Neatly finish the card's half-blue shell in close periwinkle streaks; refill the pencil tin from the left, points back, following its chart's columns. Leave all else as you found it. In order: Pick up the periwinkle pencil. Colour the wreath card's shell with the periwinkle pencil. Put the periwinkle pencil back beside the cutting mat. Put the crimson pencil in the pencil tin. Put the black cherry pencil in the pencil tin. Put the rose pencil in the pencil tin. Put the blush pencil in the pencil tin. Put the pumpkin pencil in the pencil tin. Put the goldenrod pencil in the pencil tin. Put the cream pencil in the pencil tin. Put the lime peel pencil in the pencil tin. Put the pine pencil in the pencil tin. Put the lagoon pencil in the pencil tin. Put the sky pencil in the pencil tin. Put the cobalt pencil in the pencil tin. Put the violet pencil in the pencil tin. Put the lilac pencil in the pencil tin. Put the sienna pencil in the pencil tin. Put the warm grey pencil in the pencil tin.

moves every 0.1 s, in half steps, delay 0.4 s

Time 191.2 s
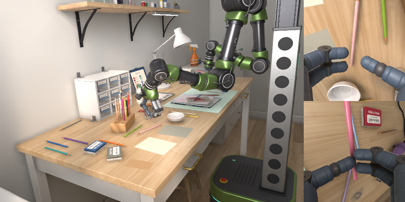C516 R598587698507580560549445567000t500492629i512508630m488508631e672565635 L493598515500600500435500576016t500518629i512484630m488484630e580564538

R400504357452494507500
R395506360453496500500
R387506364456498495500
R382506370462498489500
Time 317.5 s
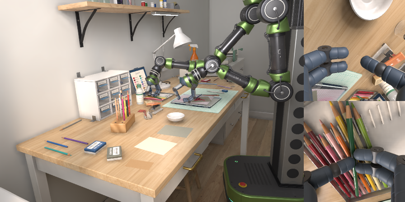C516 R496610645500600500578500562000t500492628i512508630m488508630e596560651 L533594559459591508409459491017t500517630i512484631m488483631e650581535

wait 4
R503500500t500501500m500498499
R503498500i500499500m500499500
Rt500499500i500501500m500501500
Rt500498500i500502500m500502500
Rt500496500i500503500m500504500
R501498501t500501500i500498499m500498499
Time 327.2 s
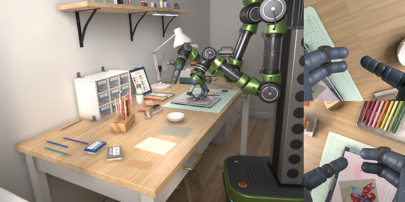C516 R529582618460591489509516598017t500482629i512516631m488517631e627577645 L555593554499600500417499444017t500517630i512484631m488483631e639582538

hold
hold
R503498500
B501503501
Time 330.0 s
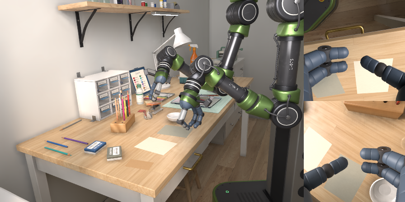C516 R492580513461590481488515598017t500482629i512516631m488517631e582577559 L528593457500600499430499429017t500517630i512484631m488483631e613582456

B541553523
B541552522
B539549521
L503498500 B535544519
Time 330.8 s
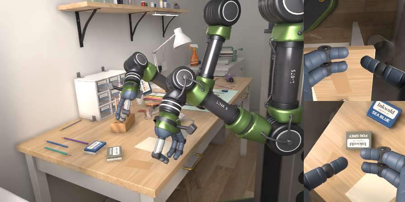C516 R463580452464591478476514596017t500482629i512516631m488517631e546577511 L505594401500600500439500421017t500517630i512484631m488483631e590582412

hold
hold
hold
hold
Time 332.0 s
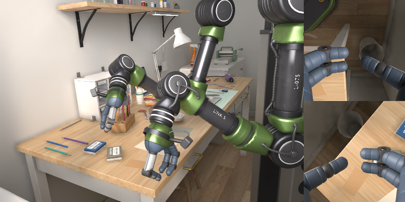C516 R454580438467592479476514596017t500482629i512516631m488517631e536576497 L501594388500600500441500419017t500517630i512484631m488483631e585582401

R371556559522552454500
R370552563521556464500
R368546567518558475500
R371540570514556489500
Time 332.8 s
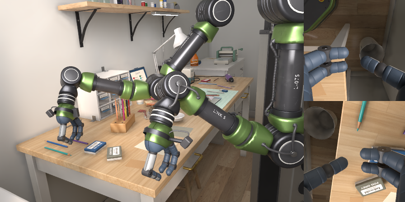C516 R415598457506600505530494595017t500482629i512516631m488517631e500554493 L500594388500600500441500419017t500517630i512484631m488483631e585582401

R470522520
R487514510
R496506504
hold
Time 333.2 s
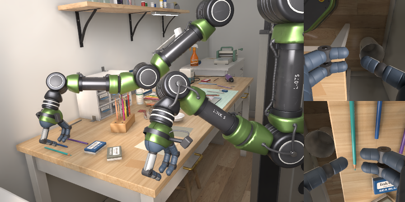C516 R400603466506600508549490586017t500482629i512516631m488517631e490543495 L500594388500600500441500419017t500517630i512484631m488483631e585582401

R503500500500500500500
hold
R503498500
hold
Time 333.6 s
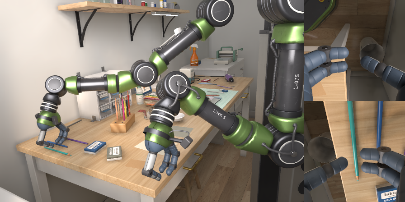C516 R398605467504600508551491585017t500482629i512516631m488517631e489542495 L500594388500600500441500419017t500517630i512484631m488483631e585582401

R504504502
R504514502
R507526502
R507530502500498500500
R506528500
R504522502
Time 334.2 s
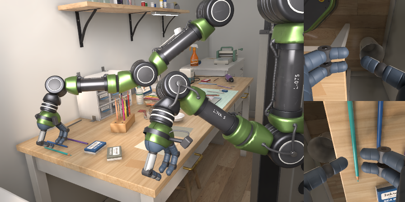C516 R398606467505600508551491585017t500482629i512516631m488517631e489543495 L500594388500600500441500419017t500517630i512484631m488483631e585582401

R503514500
hold
R503502500
hold
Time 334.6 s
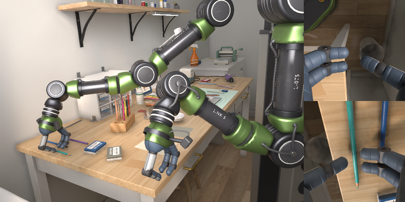C516 R399611467505600508550491586017t500482629i512516631m488517631e489542495 L500594388500600500441500419017t500517630i512484631m488483631e585582401

Rt500504500i500496500m500496500
Rt500505500i500495500m500495500
Rt500505500i500495500m500495500
Rt500505500i500495500m500495500
Rt500505500i500495500m500495500
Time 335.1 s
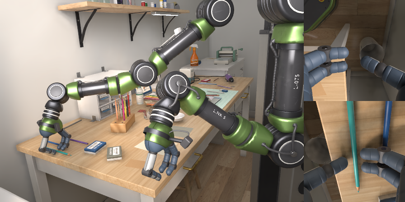C516 R399612467505600508550491586017t500482629i512516631m488517631e489542495 L500594388500600500441500419017t500517630i512484631m488483631e585582401

Rt500505500i500495500m500495500
Rt500505500i500495500m500495500
Rt500502498i500498498m500498498
Rt500507494i500494495m500494495
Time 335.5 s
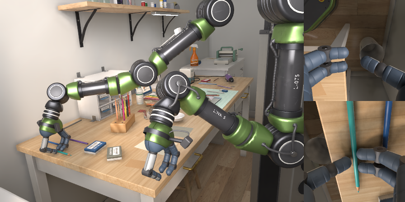C516 R399612467505600508550491586005t500489629i512510631m488511631e489542495 L500594388500600500441500419017t500517630i512484631m488483631e585582401

Rt500505496m500495496
Rt500506496i500494497m500494497
R501500501t500507496
R501502501i500493497
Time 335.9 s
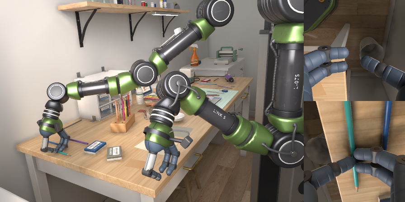C516 R399612467505600508550491586000t500492629i512508631m488508631e489542495 L501594388500600500441500419017t500517630i512484631m488483631e585582401

Rt500508495i500492496m500493496
hold
hold
Rt500509494i500491494m500492495
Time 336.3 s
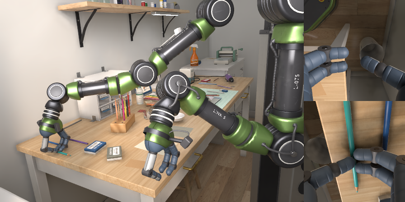C516 R399612467505600508550491586000t500492628i512508631m488508630e489542495 L500594388500600500441500419017t500517630i512484631m488483631e585582401

hold
hold
Rt500511493i500490494m500491495
hold
Rm500490494
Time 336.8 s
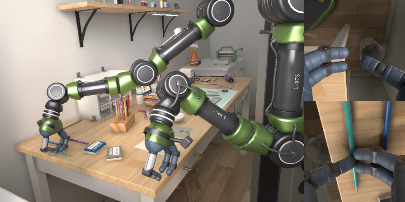C516 R399612467505600508550491586000t500492628i512508631m488508630e489542495 L501594388500600500441500419017t500517630i512484631m488483631e585582401

Rt500512492i500489493
hold
Rt500513491i500488492m500489493
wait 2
R503498500
R503494500
R503490500
R503482500
R503474500
R503468503
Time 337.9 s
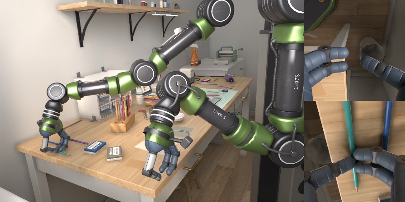C516 R399612467505600508550491586000t500492628i512508631m488508630e489542495 L500594388500600500441500419017t500517630i512484631m488483631e585582401

R503462503500498503500
R503456506498496504500
R505438517498490510500
R509418533498482518500
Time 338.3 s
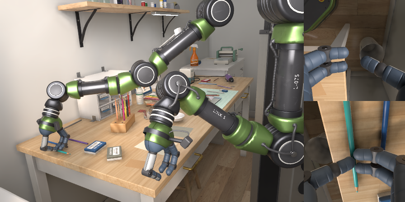C516 R399610467505600508550491586000t500492628i512508631m488508630e490543495 L500594388500600500441500419017t500517630i512484631m488483631e585582401

R518400554501472530500
R528388573503462538500
R540386592509456547500
R547390604516452551500
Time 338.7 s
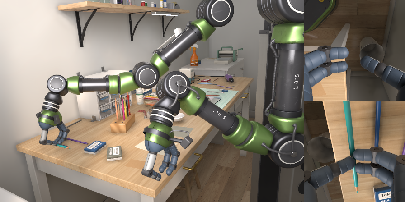C516 R399602469501600507548493588000t500492628i512508631m488508630e493547497 L500594388500600500441500419017t500517630i512484631m488483631e585582401

R555400613523450553500
R558406619530452555500
R563416622538454552500
R566424625545458551500
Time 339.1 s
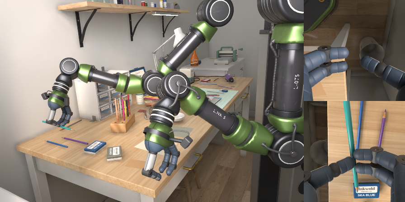C516 R403584481477597507529500596000t500492628i512508631m488508630e503559504 L500594388500600500441500419017t500517630i512484631m488483631e585582401

R569432628553460547500
R570438629560464543500
R573446629566468537500
R573452629569474531500
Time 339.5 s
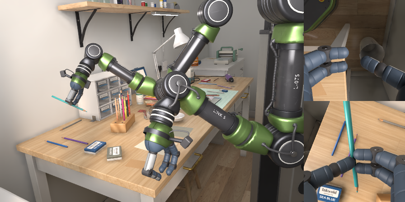C516 R411569501446583512504489599000t500492628i512508631m488508630e516568511 L500594388500600500441500419017t500517630i512484631m488483631e585582401

R575460628573478524500
R576464629576480519500
R576470629578482509500
R577474631579484502500
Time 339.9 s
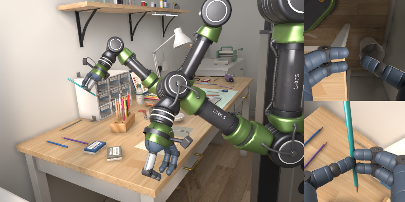C516 R422558522424561522491456589000t500492628i512508631m488508630e528574516 L500594388500600500441500419017t500517630i512484631m488483631e585582401

R579480629579488494500
R579486629578488486500
R579490629577490479500
R579494629574490471500
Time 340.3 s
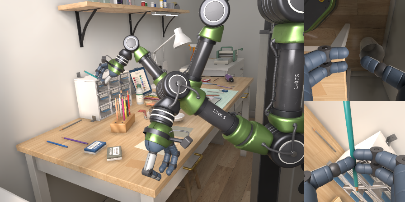C516 R434552544415541534488423562000t500492628i512508631m488508630e537577519 L500594388500600500441500419017t500517630i512484631m488483631e585582401

R582502629570490464500
R582506629565488458500
R582512629558486451500
R580516628552484445500
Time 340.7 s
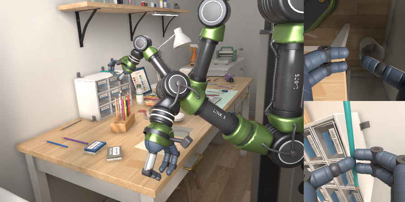C516 R446549565414529543478405522000t500492628i512508631m488508630e544579520 L500594388500600500441500419017t500517630i512484631m488483631e585582401

R582522627545480440500
R580526625538478436500
R580534625529474434500
R579538624522472433500
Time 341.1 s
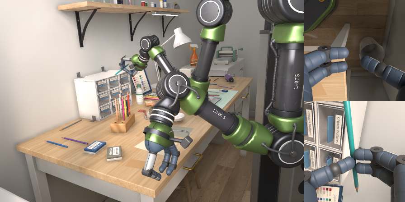C516 R459550586418533547456411486000t500492628i512508631m488508630e545579524 L500594388500600500441500419017t500517630i512484631m488483631e585582401

R579546621510466432500
R579554618503462434500
R578562617493458435500
R575570614486456439500
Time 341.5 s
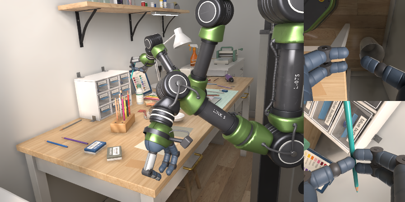C516 R472555607426551545433437461000t500492628i512508631m488508630e543577533 L500594388500600500441500419017t500517630i512484631m488483631e585582401

R574580609477452441500
R569590605472450447500
R567600596464448454500
R561606588461450459500t500512492i500487491m500488493
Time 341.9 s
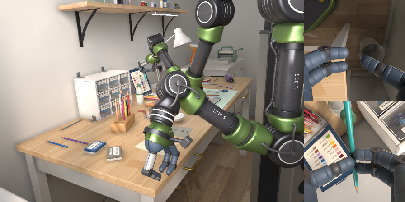C516 R485565626442575530425464444000t500492628i512508631m488508630e541571546 L500594388500600500441500419017t500517630i512484631m488483631e585582401

R552608575461454468500
R541606560464458476500
R530594543471468484500
R521580527478476491500
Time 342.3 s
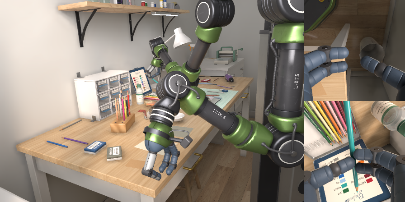C516 R496581643462593501435475428000t500492628i512508631m488508630e540562562 L500594388500600500441500419017t500517630i512484631m488483631e585582401

R512560516486484494500
R507540507
R504520502
R501508499
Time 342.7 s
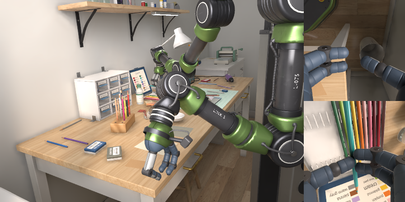C516 R503598653478594475448467421000t500492629i512507630m488507630e539551574 L500594388500600500441500419017t500517630i512484631m488483631e585582401

R501502499500500500500
hold
hold
hold
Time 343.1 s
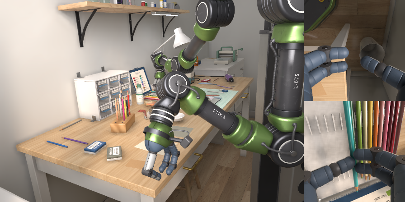C516 R504605654482593469452464420000t500492629i512507630m488507630e538549577 L500594388500600500441500419017t500517630i512484631m488483631e585582401

R499504499
R496514498
R494520500500502500500
R496522501
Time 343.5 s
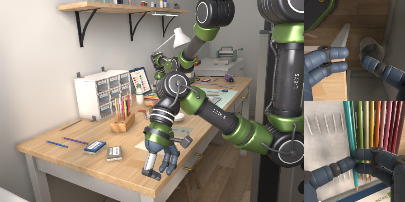C516 R504606654482593469452464420000t500492629i512507630m488507630e538548577 L500594388500600500441500419017t500517630i512484631m488483631e585582401

R499518501
R501514499
R501508499
Rt500510494i500490493m500491494
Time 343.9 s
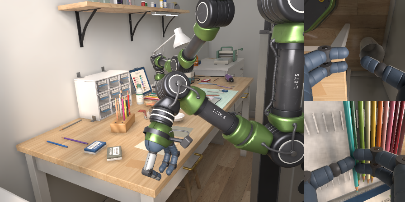C516 R503609654482593469452464420000t500492629i512507630m488507630e537548577 L500594388500600500441500419017t500517630i512484631m488483631e585582401

R501500499t500503498i500496498m500497498
Rt500499500i500501500m500501500
Rt500498500i500502500m500502500
Rt500496500i500504500m500504500
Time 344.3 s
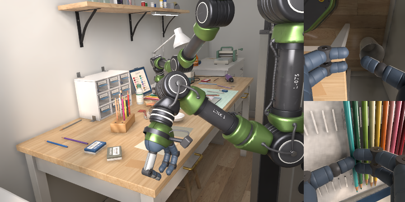C516 R503611654482593469451464420000t500492629i512507630m488507630e537547578 L500594388500600500441500419017t500517630i512484631m488483631e585582401

Rt500494500i500506500m500506500
Rt500495501i500505500m500505500
hold
hold
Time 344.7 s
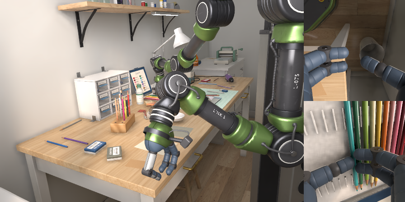C516 R503611655482593469451464420002t500490629i512509630m488509630e537547578 L500594388500600500441500419017t500517630i512484631m488483631e585582401

Rt500499500
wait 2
R504490493501500499500 L500494492501496501500
R506480486502498496500 L499490482501492504500
R511470465504492490500 L498494458501480510500
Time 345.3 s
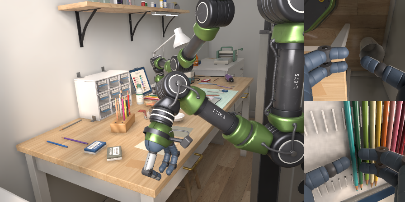C516 R503611654482593469451464420012t500485629i512514631m488514630e537547578 L500594388500600500441500419017t500517630i512484631m488483631e585582401

R517464445509488483500t500498500i500503500m500503500 L496502432502468517500
R522458427520480481500 L494510404502450526500
R525450419530478480500t500498500 L492514384501436533500
R525442419537478484500 L492510372496428537500
R525438421537482490500 L493502371492424538500
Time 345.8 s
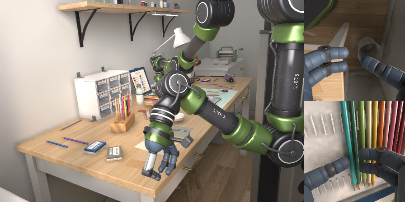C516 R504608652485594470452467419012t500485629i512514630m488514630e538553573 L500593384497600500447499415017t500517630i512484631m488483631e585582401

R522444430530486494500 L493492380491428537500
R518456441523490498500 L493486391489436532500
R514474456514494498500 L491486406491448525500
R508488470508498500500 L492492425491460520500
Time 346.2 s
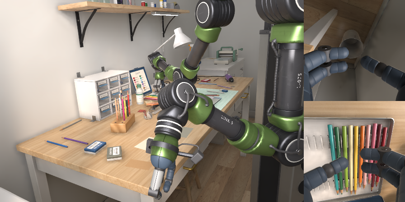C516 R508600639498599486459487410017t500482629i512517631m488517630e541567555 L498595366480598497480492402017t500517630i512484631m488483631e587582402

L493502449493474513500
R504500493 L497510470496484507500
R503500497
hold
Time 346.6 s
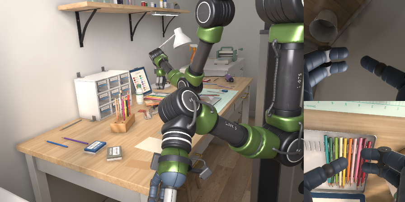C516 R511594630500600499464499407017t500482629i512517631m488517631e544573545 L496593348467593482517487402017t500517630i512484631m488483631e583582402

L503502497
hold
hold
L501500499
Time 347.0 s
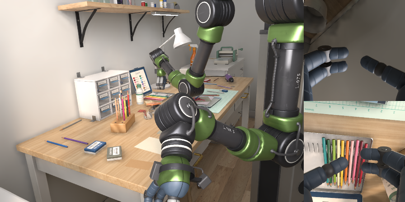C516 R511594629500600500464500407017t500482629i512517631m488517631e545573544 L495594343465591477527486405017t500517630i512484631m488483631e583582401

R501492499 L501496499
R501480499e500482500 L501482499e500482500
R501462499e500464500 L501464499e500464500
R503444500e499448501 L501444499e499448499
R504436499e499444501 L501436499e496444498
R504434499e497444503 L501436499e496444498
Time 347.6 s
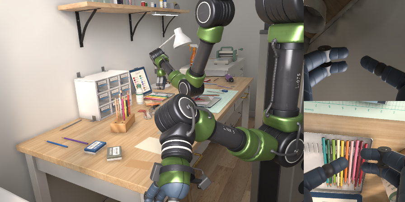C516 R511593629500600500464500407017t500482629i512517631m488517631e544573545 L495594342465591477527486405017t500517630i512484631m488483631e583581401

R501444499e500446500 L501446499e500446500
R501462499e500454497 L501462499e506452503
hold
hold
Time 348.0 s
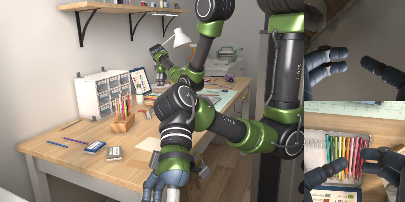C516 R511585629500600500464500407017t500482629i512517631m488517631e544564545 L495585342465591477527486405017t500517630i512484631m488483631e582573401

R501496499
L501500499
hold
hold
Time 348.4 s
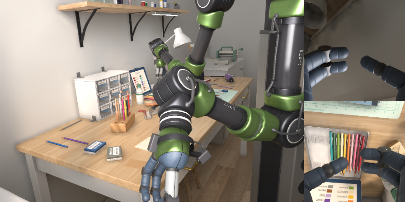C516 R511579629500600500464500407017t500482629i512517631m488517631e545558544 L495579342465591477527486405017t500517630i512484631m488483631e583567401

B500499499
B498496491
B496491475
B493486457
